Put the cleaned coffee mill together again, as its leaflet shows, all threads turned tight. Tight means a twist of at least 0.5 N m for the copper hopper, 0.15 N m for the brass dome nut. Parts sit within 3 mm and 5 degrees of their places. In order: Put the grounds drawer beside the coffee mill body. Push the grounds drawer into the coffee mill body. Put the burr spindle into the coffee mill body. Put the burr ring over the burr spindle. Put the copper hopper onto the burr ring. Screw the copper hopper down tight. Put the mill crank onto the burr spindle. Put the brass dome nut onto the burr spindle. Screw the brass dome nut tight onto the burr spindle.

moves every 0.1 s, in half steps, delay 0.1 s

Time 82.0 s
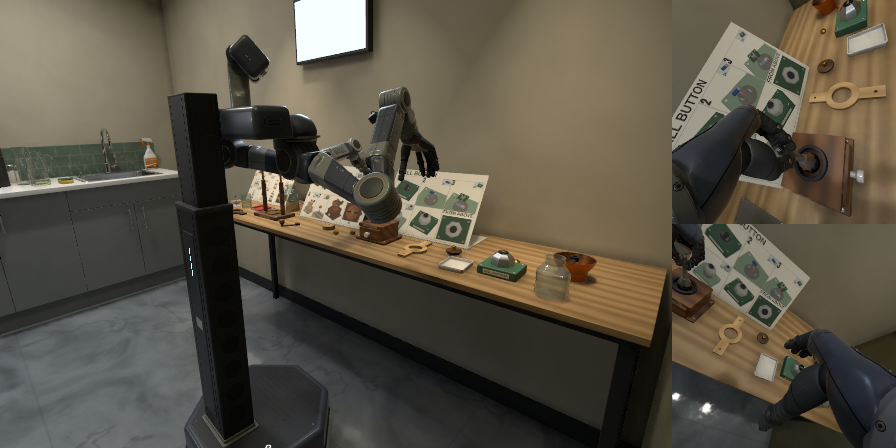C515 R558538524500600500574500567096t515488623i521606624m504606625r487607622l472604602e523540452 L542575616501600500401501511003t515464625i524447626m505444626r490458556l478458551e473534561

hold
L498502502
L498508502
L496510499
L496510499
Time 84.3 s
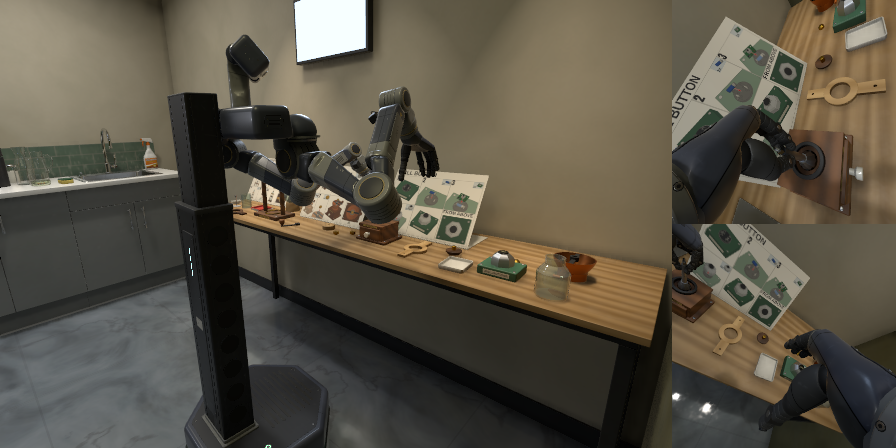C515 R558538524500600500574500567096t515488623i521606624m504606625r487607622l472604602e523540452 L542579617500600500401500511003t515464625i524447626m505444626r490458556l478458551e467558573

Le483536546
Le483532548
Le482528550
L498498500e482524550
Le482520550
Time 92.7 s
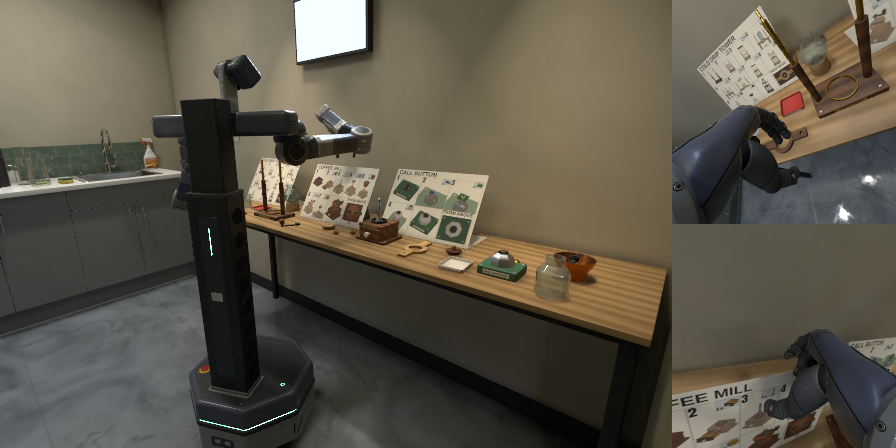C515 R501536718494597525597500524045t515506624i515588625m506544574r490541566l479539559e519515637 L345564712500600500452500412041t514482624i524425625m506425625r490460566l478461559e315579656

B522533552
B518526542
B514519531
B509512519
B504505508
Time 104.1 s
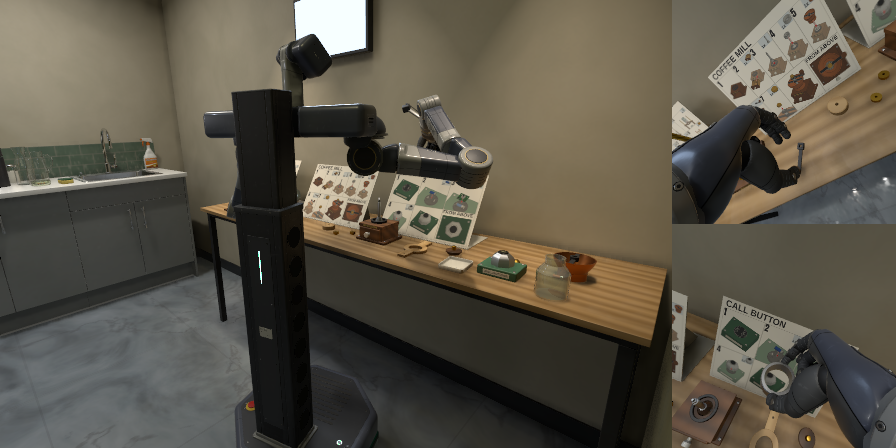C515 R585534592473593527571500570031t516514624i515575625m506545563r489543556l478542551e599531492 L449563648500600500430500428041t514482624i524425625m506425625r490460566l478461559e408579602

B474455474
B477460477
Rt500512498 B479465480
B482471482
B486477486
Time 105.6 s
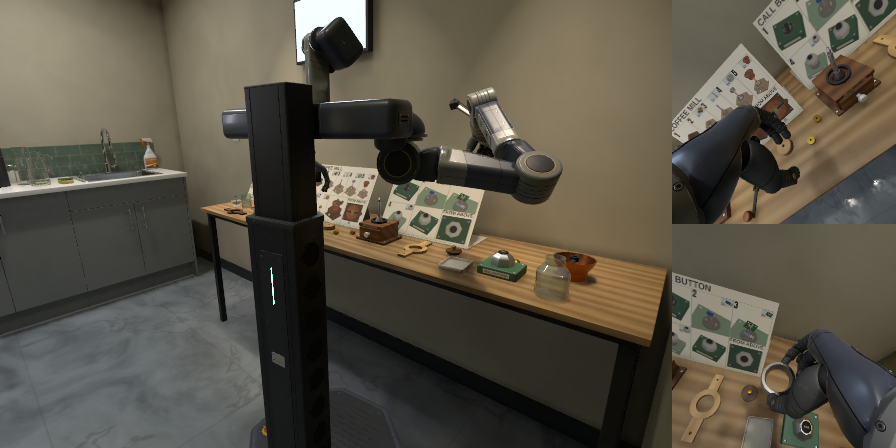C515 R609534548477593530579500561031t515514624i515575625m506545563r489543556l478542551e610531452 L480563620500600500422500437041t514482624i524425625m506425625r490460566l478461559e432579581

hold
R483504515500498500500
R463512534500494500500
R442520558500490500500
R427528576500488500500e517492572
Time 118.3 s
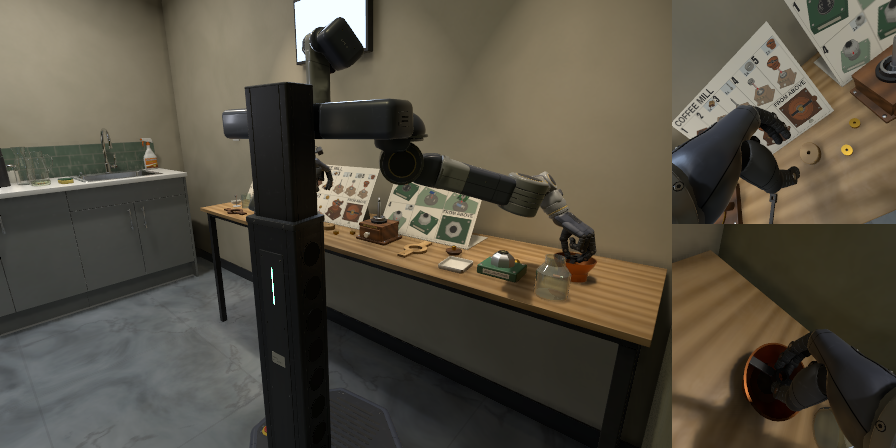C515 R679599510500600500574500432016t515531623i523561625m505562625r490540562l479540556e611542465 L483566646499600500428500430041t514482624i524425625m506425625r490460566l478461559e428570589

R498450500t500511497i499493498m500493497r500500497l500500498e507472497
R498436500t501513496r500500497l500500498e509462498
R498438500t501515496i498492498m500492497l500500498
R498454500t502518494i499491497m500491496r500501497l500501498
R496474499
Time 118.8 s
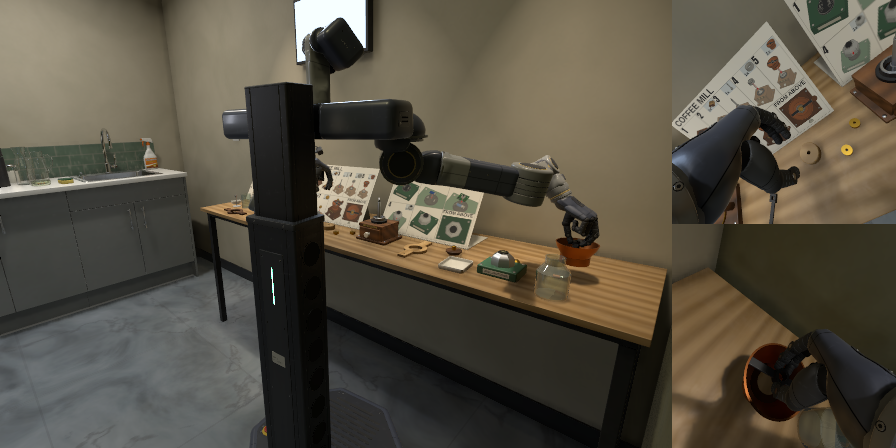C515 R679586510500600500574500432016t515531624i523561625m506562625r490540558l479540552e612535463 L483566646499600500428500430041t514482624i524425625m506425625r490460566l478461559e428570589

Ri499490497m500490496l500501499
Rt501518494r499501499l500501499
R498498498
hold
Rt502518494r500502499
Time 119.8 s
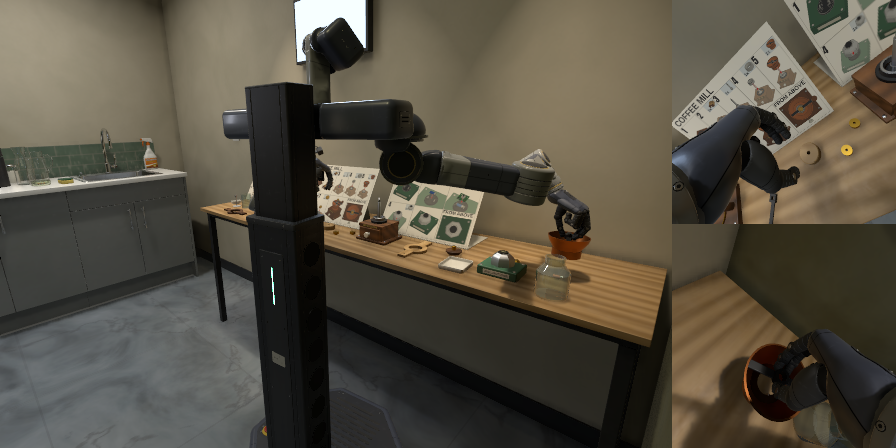C515 R670582516500600500582500442015t514531624i524560625m506562625r490543556l478542551e612535461 L483566646499600500428500430041t514482624i524425625m506425625r490460566l478461559e428570589

R405464574500462500500e502486500
R402464575500460500500e504488511
R400464575500460500500e506486522
R400462575500460502500e507488530
R400462577500460502500e508484542
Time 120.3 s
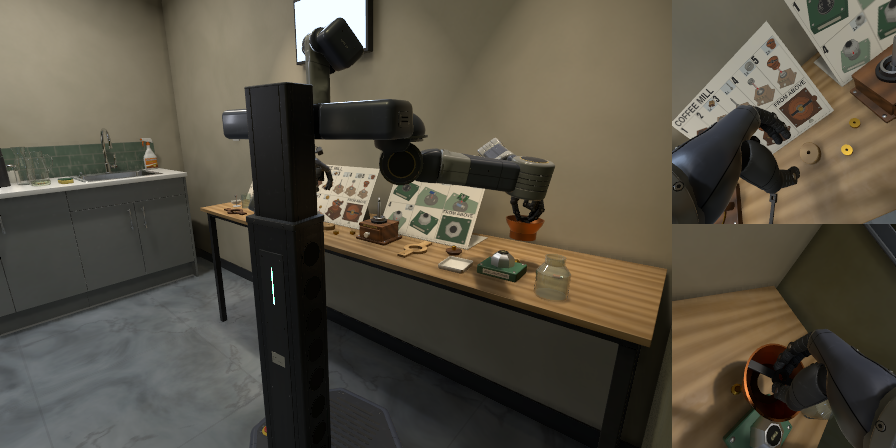C515 R644573537501600500597499476015t514531624i524560625m506562625r490543556l478542551e613532465 L483566646499600500428500430041t514482624i524425625m506425625r490460566l478461559e428570589

R402462577500458502500e508484546
R402464575500458502500e506484554
R402462575502460500500t503518495e503482560
R402464575502460500500e500482567 L498500498
R403464573500460500500e497478571
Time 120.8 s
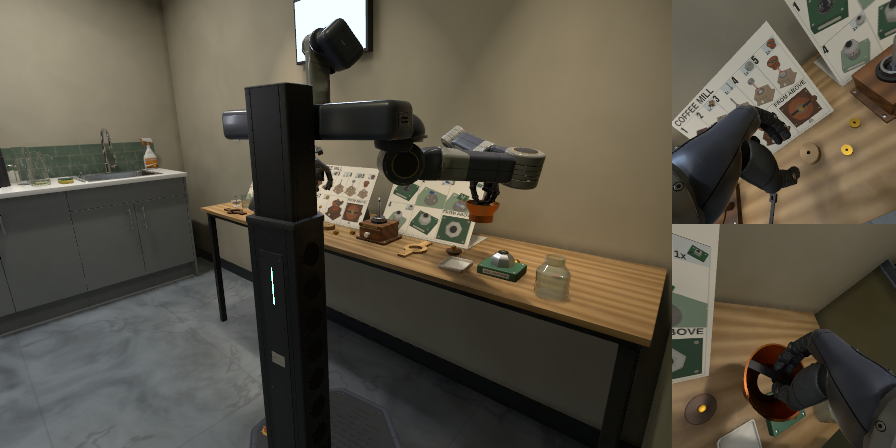C515 R617563558500600500599500514015t515531624i524560625m506562625r490543556l478542551e614527480 L483566646499600500428500430041t514482624i524425625m506425625r490460566l478461559e428570589

R403464573500460500500e492476576
R402462575502460502500e487478577
R403462573502460502500e482476576
R403466573500460500500e477478577
R402468575500460500500e471480580
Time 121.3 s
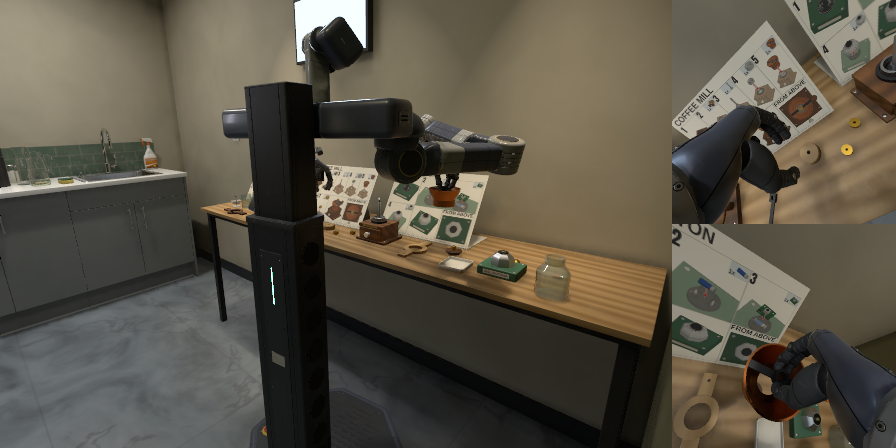C515 R591554579500600500586500550015t515531624i524560625m506561625r490543556l478542551e610520501 L483566646499600500428500430041t514482624i524425625m506425625r490460566l478461559e428570589

R400472575502458500500e465488579
R400476575502458500500e462490574
R400486575502458500500e456490573
R400492575502458500500e452492568
R402496575502460500500e449498566
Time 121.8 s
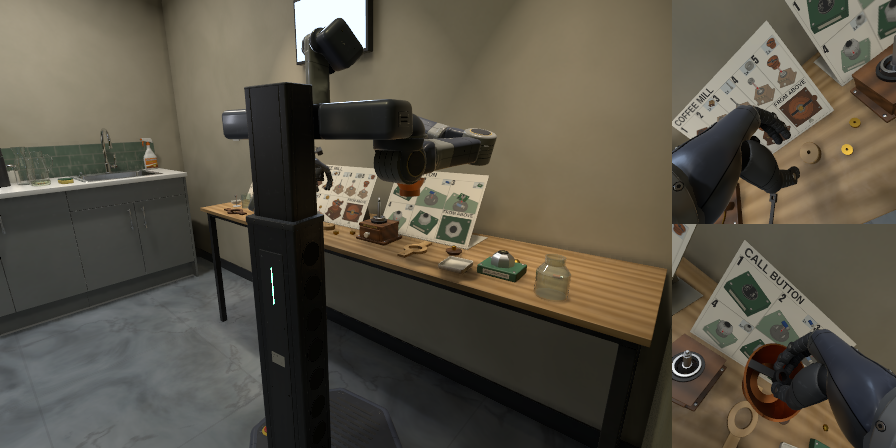C515 R563549600500600500560500580015t515531624i524560625m506561625r490543556l478542551e599517521 L483566646499600500428500430041t514482624i524425625m506425625r490460566l478461559e428570589

R405498574502460500500e445504563
R412504567502462500500t503519494e447508555
R431516550502472500500e460512537
R457532533502482500500e476518522
R481558515502490500500e490532510
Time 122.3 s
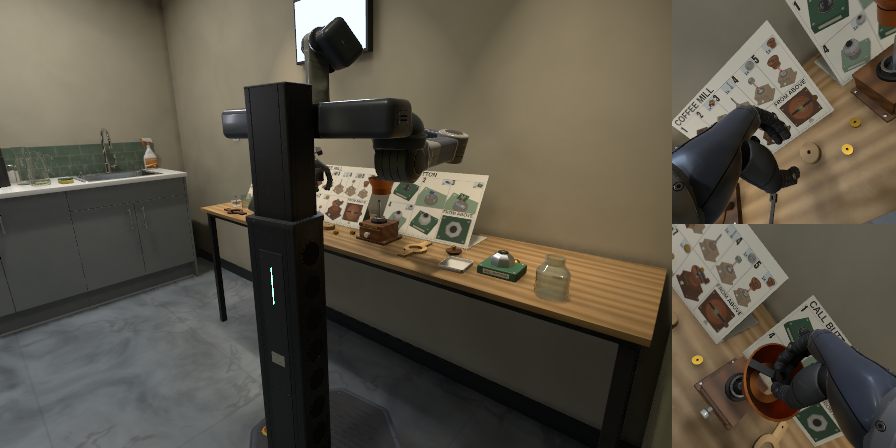C515 R542553616501600500534500594015t515531624i524560625m506561625r490543556l478542551e586518534 L483567646500600500428500430041t514482624i524425625m506425625r490460566l478461559e428570589

R496574501e502540498
R503566496
R503544496
R501520496
R501504496
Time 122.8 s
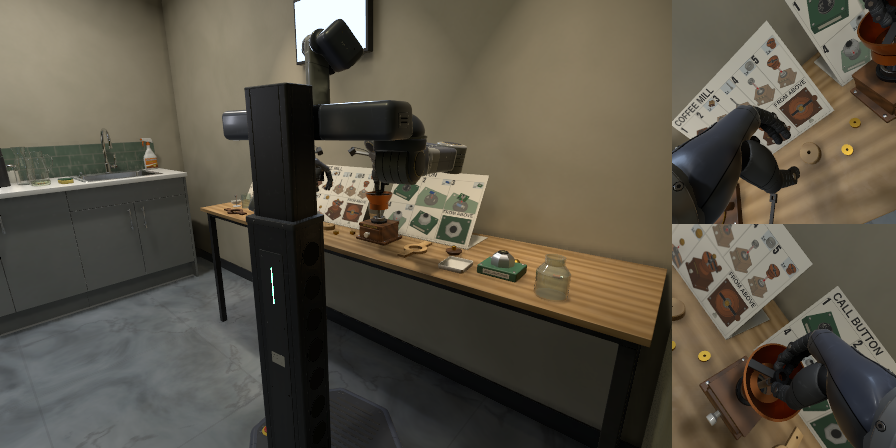C515 R542568617500600500532500595015t515531624i524560625m506561625r490543556l478542551e587526534 L483566646499600500428500430041t514482624i524425625m506425625r490460566l478461559e428570589

hold
hold
hold
hold
R501498496
R501498494
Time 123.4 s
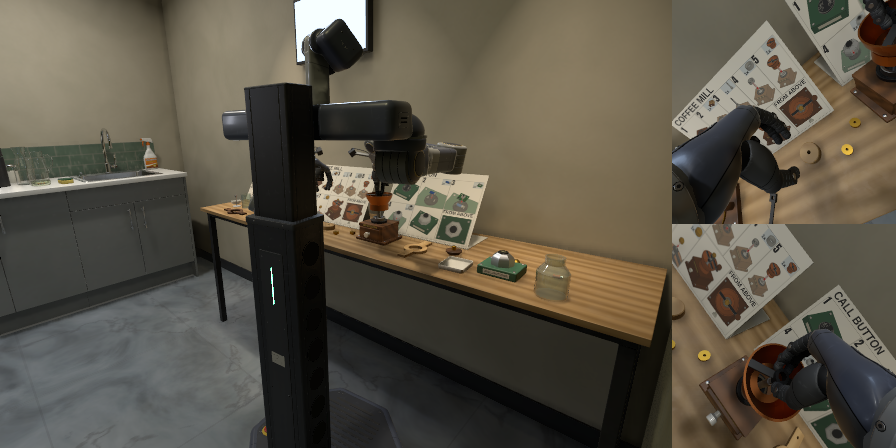C515 R542568617500600500532500595015t515531624i524560625m506561625r490543556l478542551e587527534 L483567646500600500428500430041t514482624i524425625m506425625r490460566l478461559e428570589

hold
R503496496
hold
hold
R498504498
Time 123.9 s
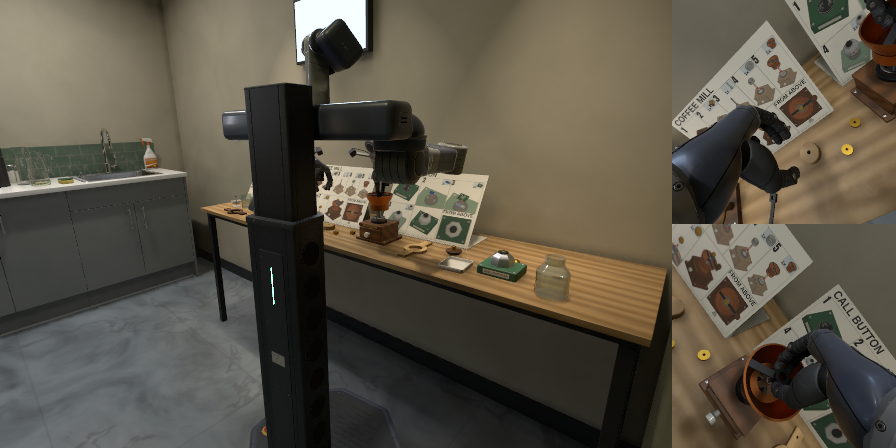C515 R542568617500600500532500595015t515531624i524560625m506561625r490543556l478542551e587527534 L483566646500600500428500430041t514482624i524425625m506425625r490460566l478461559e428570589

R498512498
R499518496
R501520496
R501520496
R500520498
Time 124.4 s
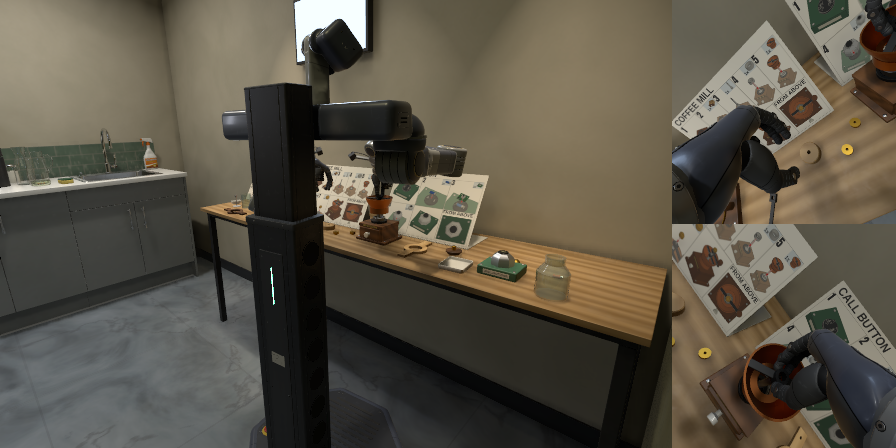C515 R542572617500600500532500595015t515531624i524560625m506561625r490543556l478542551e587530533 L483566646500600500428500430041t514482624i524425625m506425625r490460566l478461559e428570589

R500522498
R501524496
R501520496e500506498
R500512498e498500502
R500504498
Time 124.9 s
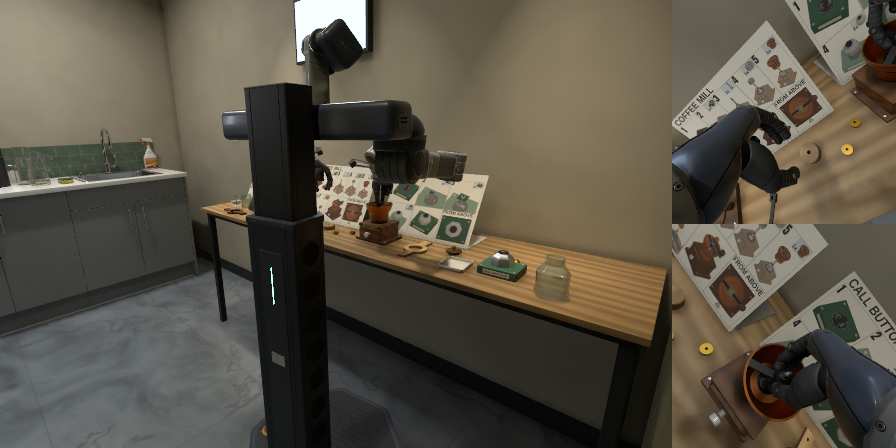C515 R542579617500600500532500595015t515531624i524560625m506561625r490543556l478542551e587532533 L483566646500600500428500430041t514482624i524425625m506425625r490460566l478461559e428570589

hold
hold
hold
hold
R500498498500536500500t502520493i498490496
R500498498500572500500t502521492m500489495
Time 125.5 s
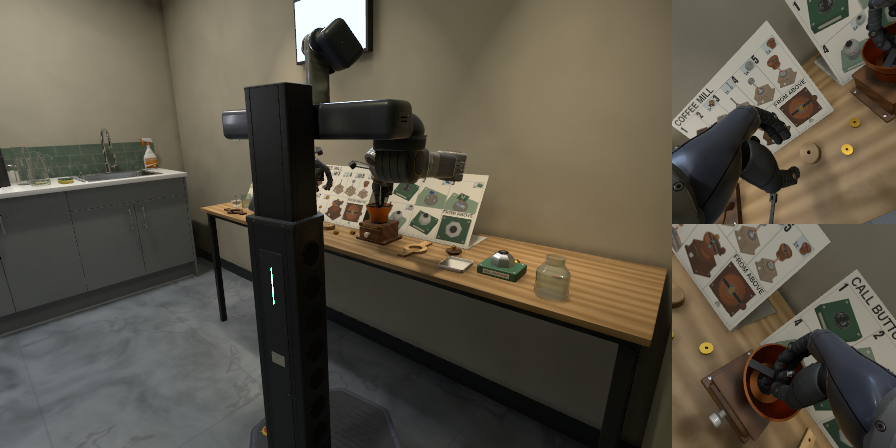C515 R542579617500600500542500591015t514531624i524559625m506562625r490543556l478542551e585532535 L483566646499600500428500430041t514482624i524425625m506425625r490460566l478461559e428570589

R500498500500590500500e428490549
R502498498500594500500t504516495i498493498m499491496
R503500496500574500500t503506499i499498500m499497499
R505500495500548498500t502499500i500502500m499501500
R503500493501528492500t502498500i500503500m500502500
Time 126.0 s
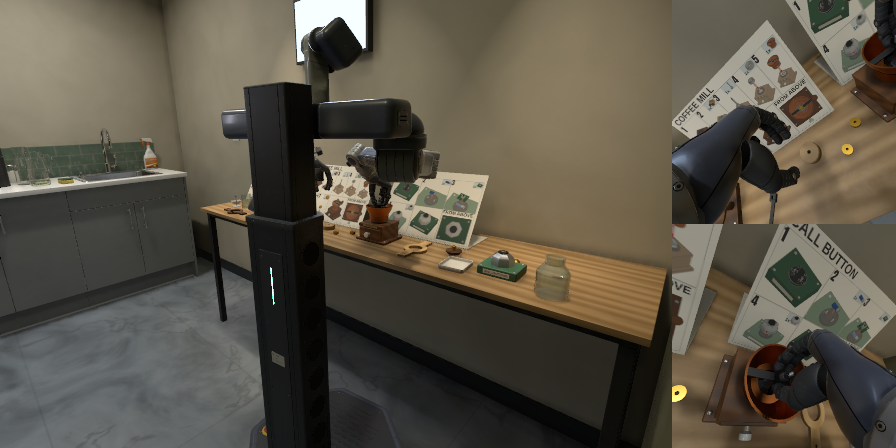C515 R542580617500600501591500542017t512529624i524559625m506563626r490543556l478542551e568532545 L483567646500600500428500430041t514482624i524425625m506425625r490460566l478461559e428570589

R501500494505514487500t501501500i500501500m500499500
R497500495508506481500t501500500i500501500m500501500
R494498497508502477500t501497500i500505500m500504500
R492496499509500473500t502487500i501516500m500513500r500499502l500499501e471492511
R493496503511500474500t502495500i500507500m500503500r500498506l501498505
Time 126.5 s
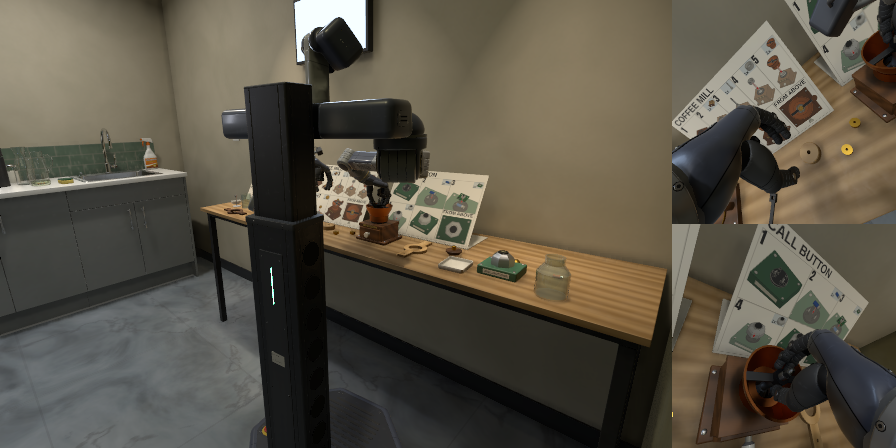C515 R542579617519598507592480535029t514524624i524567625m506568626r490543556l478542551e562531547 L483567646500600500428500430041t514482624i524425625m506425625r490460566l478461559e428570589

R494496509508500477500t501492500i500510500m500508500r500499505l500499504
R495498515505500485500t500499500i499502500m500503500r500499503l500499503
R501496527503496493500t500492500i499509500m500510500r500500502l500500502
R513494537502494498500t500498500i500502500m500503500r500500502
R531494539500494500500t501492500i500508500m500508500r500500502l500500502
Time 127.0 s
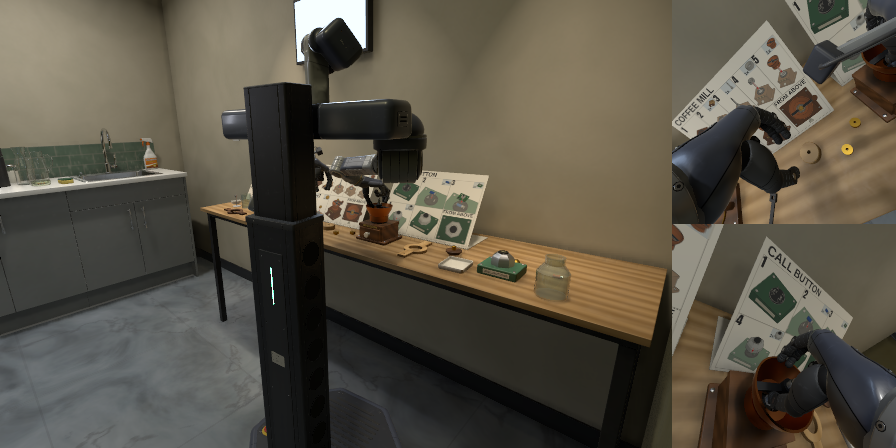C515 R542579624530595512588467536052t512512624i524579625m506579626r490541562l478540556e555530549 L483566646500600500428500430041t514482624i524425625m506425625r490460566l478461559e428570589

R546496535502494500500t503499500i500503500m500503500r500500502
R559496519502494500500t504496500i500508500m500508500r500500502l500500502
R563496500502494500500t503500500i500504500m500504500r500500502e554492486
R559496481502492500500t502498500i500507500m500507500e565488482
R550496463500492500500i500505500r500499501e568496476
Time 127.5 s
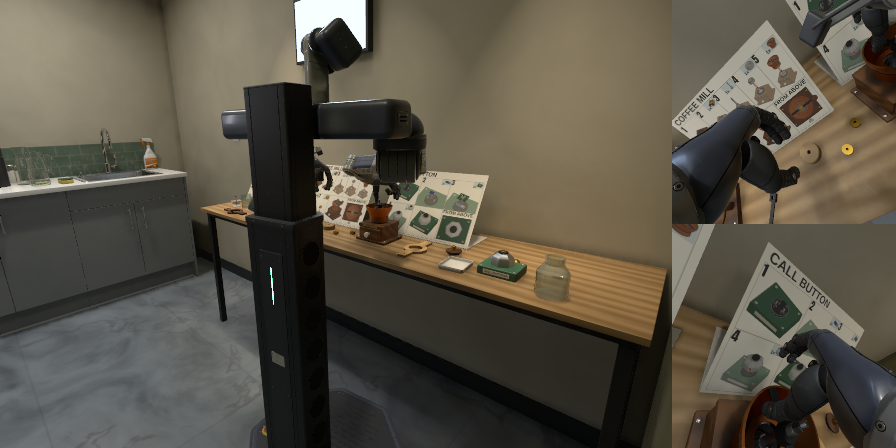C515 R556578628529595514585467541070t519502624i524586625m506587626r490541565l478540559e565529546 L483567646500600500428500430041t514482624i524425625m506425625r490460566l478461559e428570589

R532498449500494500500t498498500i500506500m500506499r500499501l501499501e562502473
R513498443500494500500t495499501i500504500e549502477
R492500446498494500500t493495500i500505500m500505500e532502484
R472500454498492500500t492494500e516502491
R455500471500492500500t492491499i500504500m500504501e496504501
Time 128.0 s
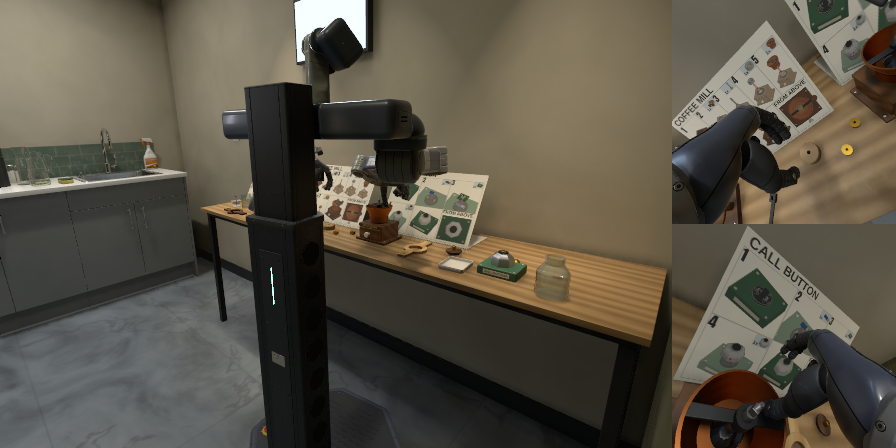C515 R557578616529594516583467546078t517502625i524595626m506594625r490540566l479539560e577529541 L483566646499600500428500430041t514482624i524425625m506425625r490460566l478461559e428570589

R447500488500494500500t494491498m500503500e477502512
R446500508498494502500t497491498
R448498527498492500500
R461498544500492500500t503494499
R478500551502494500500t505496499
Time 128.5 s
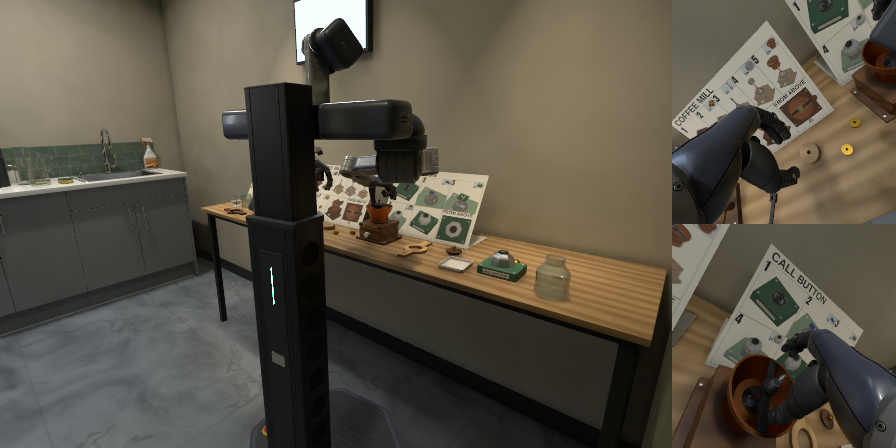C515 R545578620528595517579467551089t508494623i524597626m506597625r490540566l479539560e568529545 L483566646500600500428500430041t514482624i524425625m506425625r490460566l478461559e428570589

R500498553502494500500t507498500
R519498550502494500500t508501501e487494504
R537498540502494500500t509504501e504490499
R550498526502494500500t508507502e522498492
R556498505502494500500t506509502e539500485
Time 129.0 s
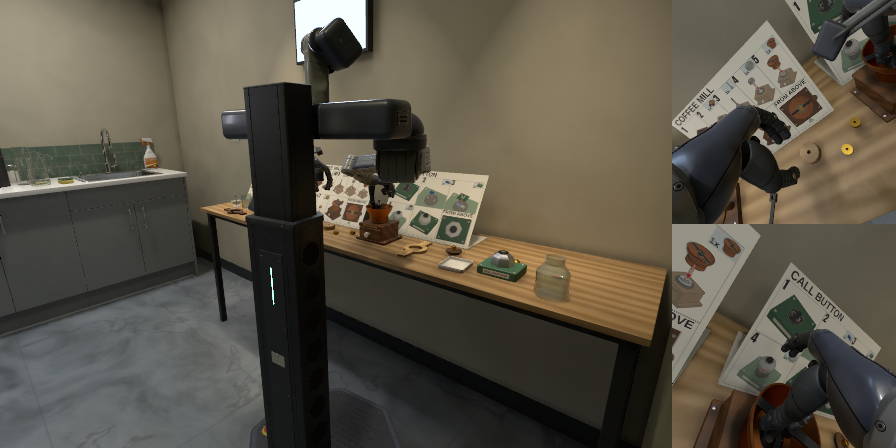C515 R550578632526595519576468556092t517490623i524597626m506597625r490540566l479539560e566529546 L483567646500600500428500430041t514482624i524425625m506425625r490460566l478461559e428570589

R558498484502494500500t502508502
R547498466502494500500t499509502
R536500452500494500500t496509502
R515500442500494500500t494507501
R495500440500494500500t492504500
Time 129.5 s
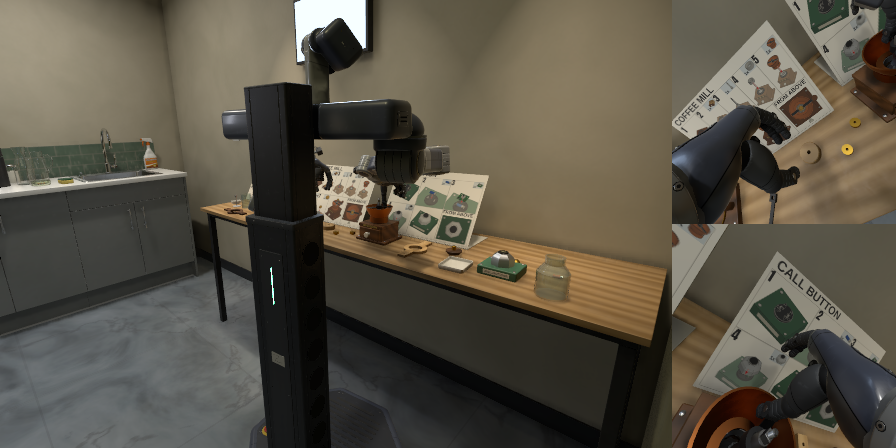C515 R559578624524595521573467560081t522501625i524597626m506597625r490540566l479539560e580529538 L483566646500600500428500430041t514482624i524425625m506425625r490460566l478461559e428570589

R473502448498494498500t491500499e514498490
R456502461498492500500t492496499e498498502
R445500481498492500500t493493499e481500513
R441500499500494500500t496490499e467500522
R445500520500494500500t499489498
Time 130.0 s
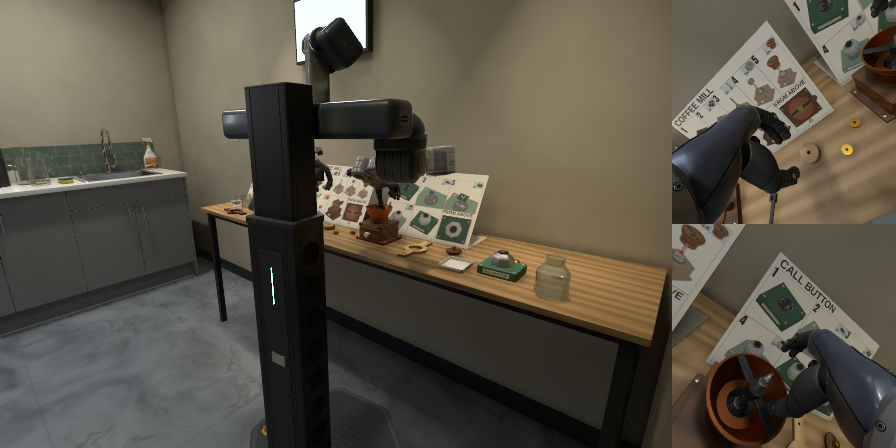C515 R549578617524594522569467565078t510504625i524597626m506597625r490540566l479539560e579528539 L483567646499600500428500430041t514482624i524425625m506425625r490460566l478461559e428570589

R456500537500494500500t502489498
R471498543t505491499
R487496546t507494500
R504496542t509498501
R514498535502500500500t510502501
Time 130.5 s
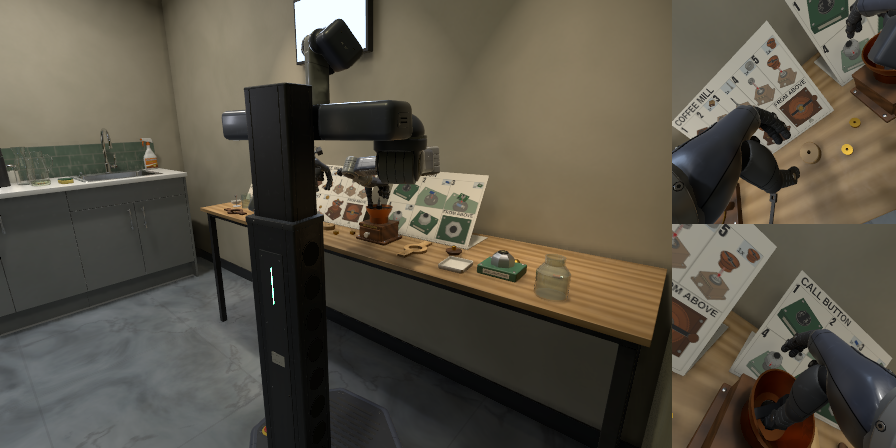C515 R542579628523595522567468567094t509488622i524597626m506597625r490540566l479539560e570529544 L483566646500600500428500430041t514482624i524425625m506425625r490460566l478461559e428570589

R519498526t510506502e493496503
R520498522t510509503
R521496518t509512503
R521498516t510516504
R520498514t510520504
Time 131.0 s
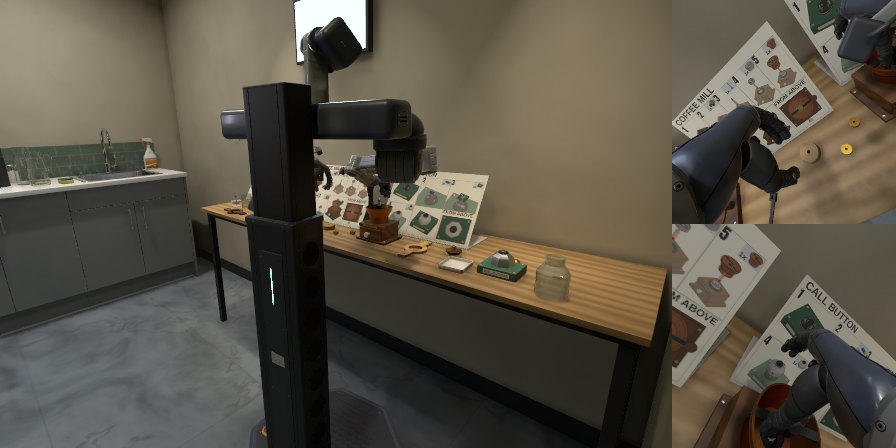C515 R544579632522595522566469568096t512483621i524597626m506597625r490540566l479539560e569529545 L483566645500600500428500430041t514482624i524425625m506425625r490460566l478461559e428570589

Rt510523504
Rt510526504
Rt510528504
Rt510528503
R515496505t510529503 L495506507500488500500
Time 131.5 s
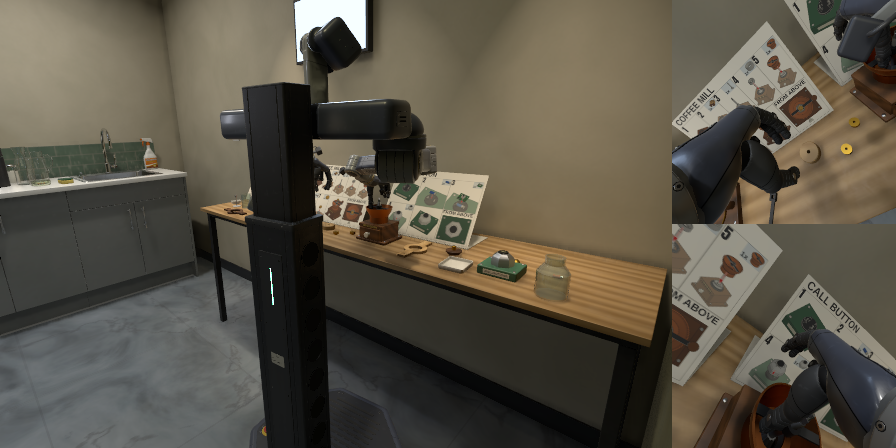C515 R544579631522595521566470569096t514487622i524597626m506597625r490540566l479539560e569529545 L483566645500600500428500430041t514482624i524425625m506425625r490460566l478461559e428570589

R506496491t510529503 L481514513500472500500
R499492484t509528502 L466524520500454500500
R494484480t507525501 L452532526500436500500
R495460485e504480499 L444536528500426500500
R501436492t501516500i500499500m500499500e502464502 L440534527502422500500
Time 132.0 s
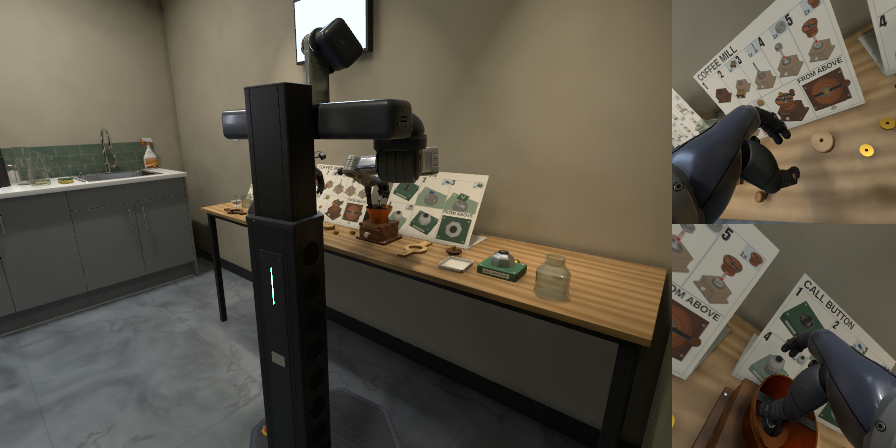C515 R542575628523595523567468567074t522508625i524597626m506597625r490540566l479539560e570528544 L472574652500600499468499405041t514482624i524425625m506425625r490460566l478461559e429575584

R508428491t494496500i500490500m500490500e509462498 L438534529502420500500
R510430488500498502500t493487500i500489500m500488500e518466491 L440536529500420500500
R527446475495494505500t494487500i500489500m500488500 L441536530500422502500
R551470459493490507500i500489500m500488500 L441538530500422502500e515496509
R572488444490486510500i500489500m500488500 L441536530502422502500e516490513
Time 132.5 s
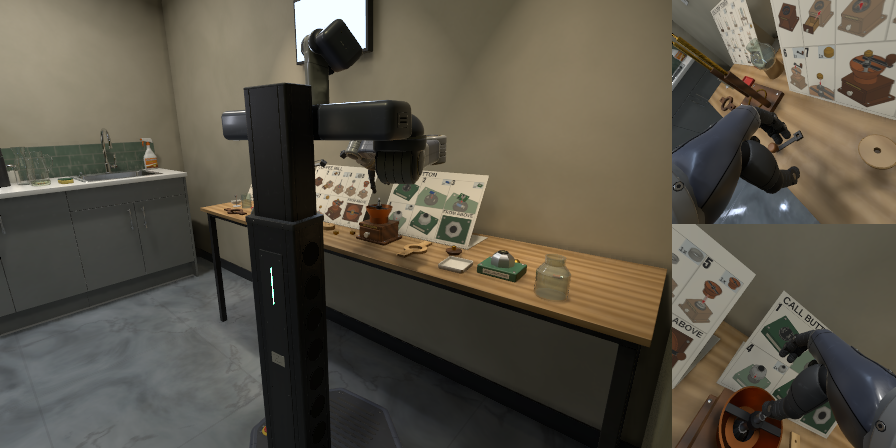C515 R548561623519596521565471571067t516501625i524583626m506583626r490540566l479539560e580520539 L455584661501600499541499409041t514482624i524425625m506425625r490460566l478461559e432578583

R586494433486482512500t499498500i500489500m500493500 L442536528502422502500e518486522
R593498426486480512500t500509500i499498499m500498499r500500499l500500499 L440536529500420502500
R593504426486480512500t500499500i500501500m500500499r499500500l500501500e586512400 L439536531500420500500
R589522429484482511500t500506499i500498500m500497500r499500500l500501500e569520403 L441536530502422500500
R584542432484484509500t500509499r500500501l500500501e554526406 L442534528500424502500
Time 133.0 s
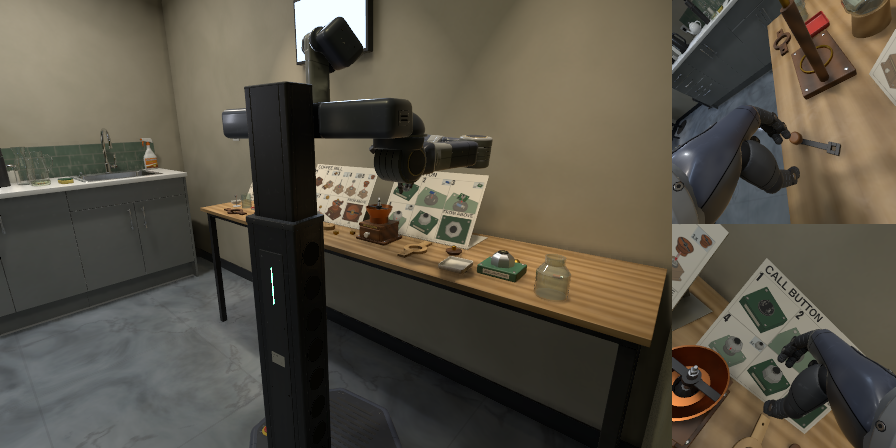C515 R572562604506599510553488584057t515503625i524576625m506575625r490540566l479540559e604522514 L439594669501600500592499461041t514482624i524425625m506425625r490460566l478461559e437572590

R574558441486484508500t500509500e541536414 L453528524500438502500
R563566449488486508500t500512500e528538426 L466518516502456500500
R546560462491490506500t500511499i499495499m500495499r500500499l500500499e516530450 L480510506502476500500
R529542475495494503500t500501500i500500499m500499500l501500500 L494502501500490500500
R515522487t500504500i500501500m500501500
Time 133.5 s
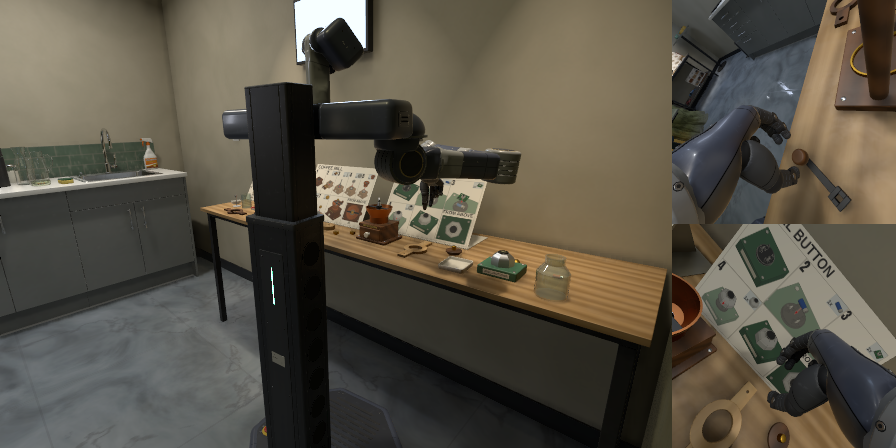C515 R587578592500600501544499590036t515519624i523570625m506570625r490540566l478539559e611530496 L431599674500600500600500497041t514482624i524425625m506425625r490460566l478461559e441565598

Rt501515497i500495499m500495498r500500499l501500499 L500498498
Rt500501500i500501501m500501500l500500499
R500498498t500499500r500500501l499500500
Rr500500501l500500501
hold
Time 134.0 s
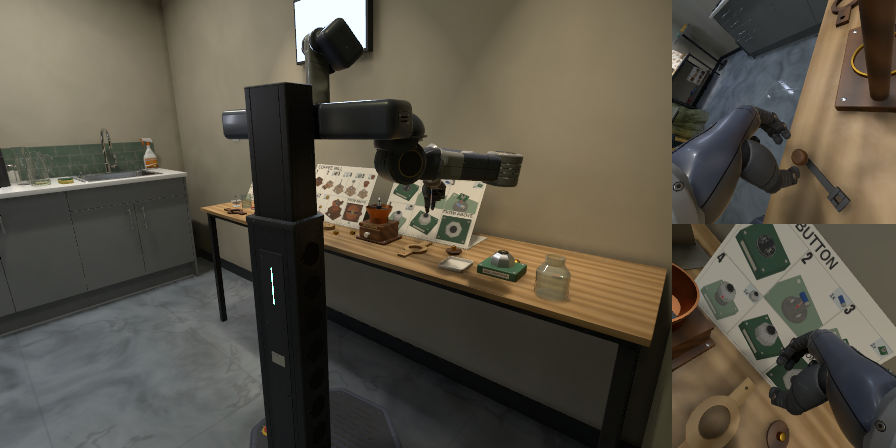C515 R587579591500600501544499590036t515521624i523572626m506572625r490540566l479539560e611531496 L431599674500600500600500497041t514482624i524425625m506425625r490460566l478461559e441565598

hold
L503498496
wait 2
L501518496
L499540496
L498546498
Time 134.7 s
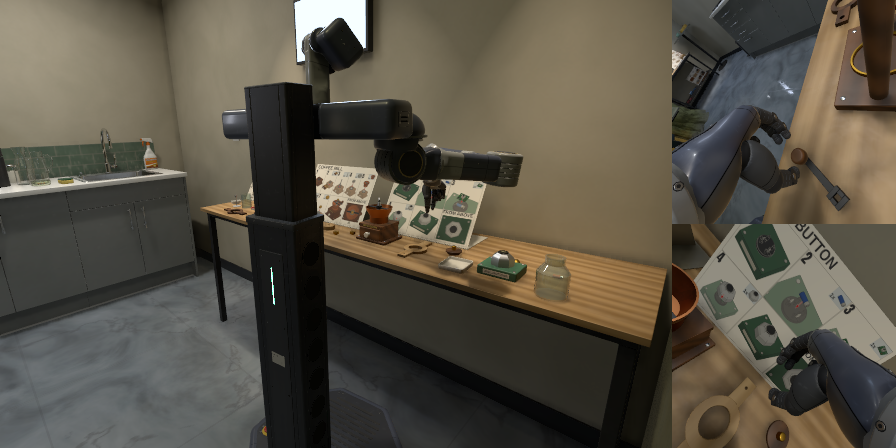C515 R587579591500600501544499590036t515521624i523572626m506572625r490540566l479539560e611531496 L432602673500600500600500497041t514482624i524425625m506425625r490460566l478461559e442567597

L500538498
L500520498
hold
L501498496
Lt501497500i500504500m500504500
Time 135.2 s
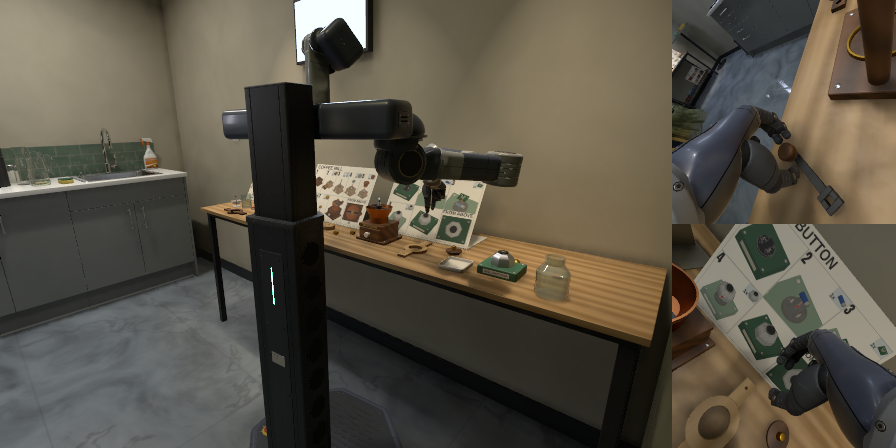C515 R587579591500600501544499590036t515521624i523572626m506572625r490540566l479539560e611531496 L431609674500600500600500497041t514482624i524425625m506425625r490460566l478461559e442568596

Lt501489500i500512500m500512500
hold
Lt500490500i500505500m500505500
Lt500498500i500504500m500504500
Li500502499m500502499
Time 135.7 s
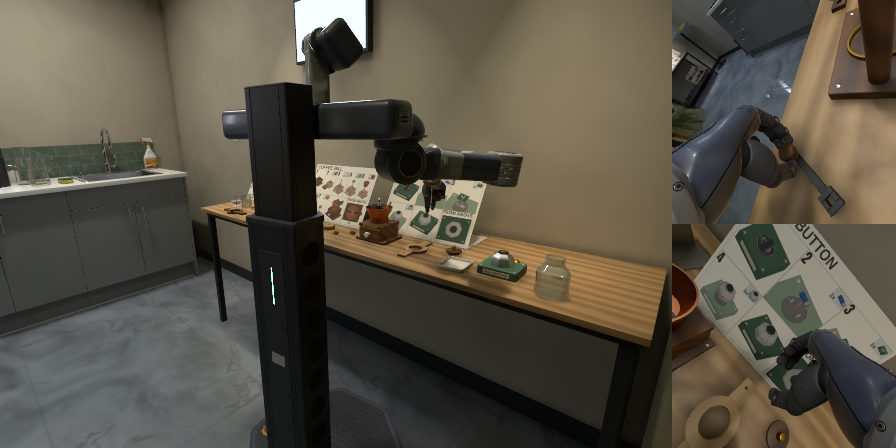C515 R587579591500600501544499590036t515521624i523572626m506572625r490540566l479539560e611531496 L432609673500600500600500497022t515472624i524435626m506436626r490460566l478461559e442568596

Lt501493498i499506498m500506498r500499498l501500498
Lt501485496i499508498m500507497r500500497
L500496498t501485495i499507498l501500497
L498482498t501484495i499508498m499508497r500500497
L498466498i498509497r500500497l500500498
L500446498l500500498
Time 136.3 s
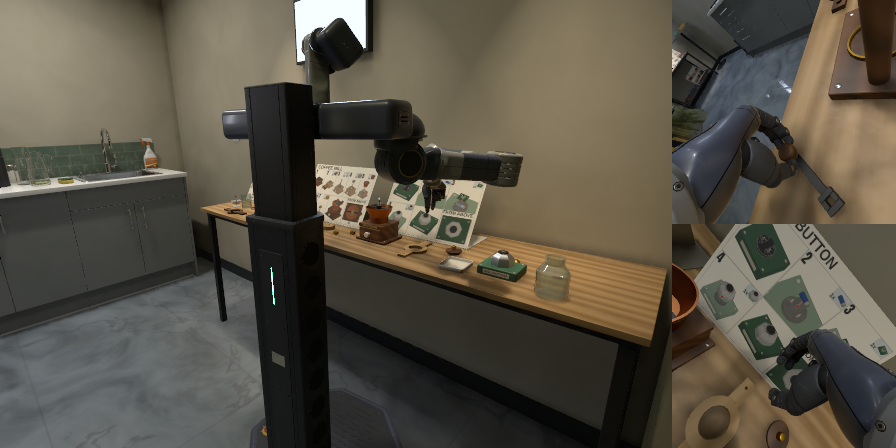C515 R587579591500600501544499590036t515521624i523572626m506572625r490540566l479539560e611531496 L431607673500600500600500497019t515471624i524437625m506437625r490460562l479460556e442567596

L500436498r500500497l500499498
L500444498
L498462498i499509498r500499497l500499498
L498480498
L501492496
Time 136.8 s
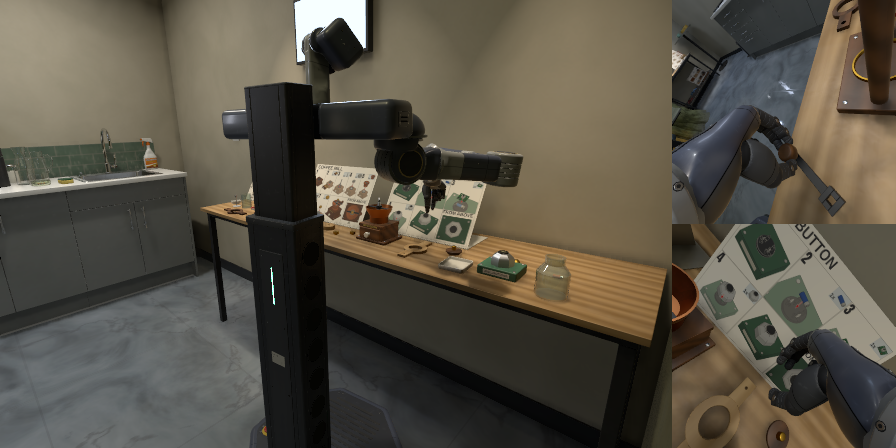C515 R587579591500600501544499590036t515521624i523572626m506572625r490540566l479539560e611531496 L431594674500600500600500497019t515471624i524437625m506438625r490459558l479459553e441564599

Lr500499499l500499498
L500498498
hold
L503496496502502500500r499499499
L516492489502512500500
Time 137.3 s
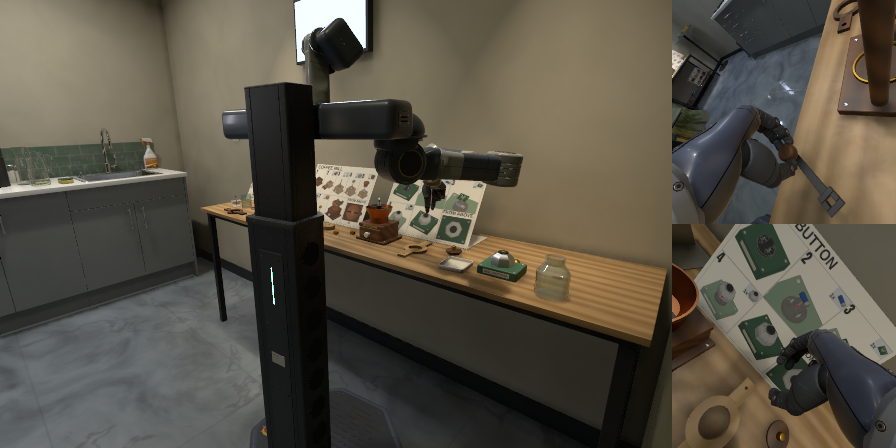C515 R587579591500600501544499590036t515521624i523572626m506572625r490540566l479539560e611531496 L432594673500600500600500496019t515471624i524437626m506438625r490458557l478458551e441564598

L534486482502526500500e491520484
L558476472502544498500
L578470462503560496500
L592464456503570496500
L600462456503574496500
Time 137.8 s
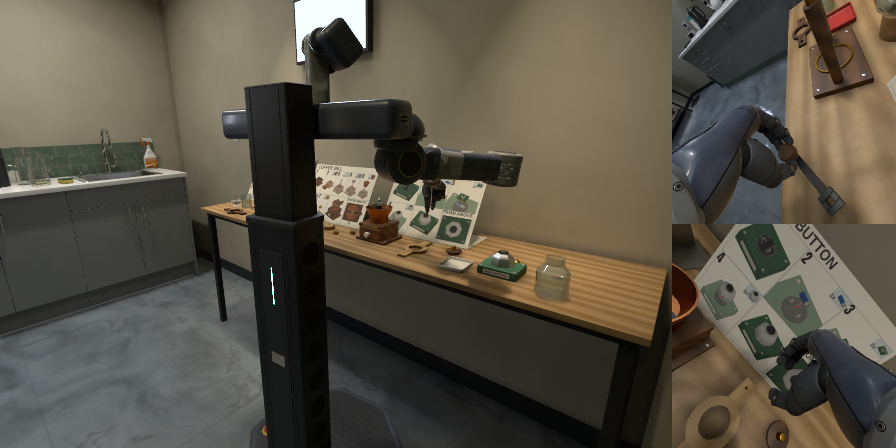C515 R587579591500600501544499590036t515521624i523572626m506572625r490540566l479539560e611531496 L449588666502600502588499453019t515471624i524438626m506438625r490458556l478458551e439573590

L600462456501576496500e497518481
L600462456501576494500e496510489
L600462456499576494500e501504496
L600462456499576494500e506498503
L602462456499576494500e508492510
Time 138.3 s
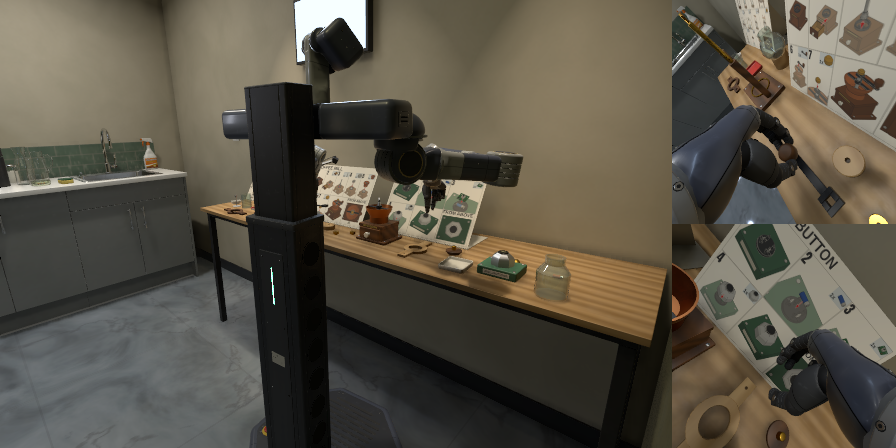C515 R587579591500600501544499590036t515521624i523572626m506572625r490540566l479539560e611531496 L477578654507600499535497406019t515471624i524438626m506438625r490458556l478458551e439576587

L602460458499576494500
L602460458497576495500
L602460458497578495500
L602462458497576493500
L602462458495576495500
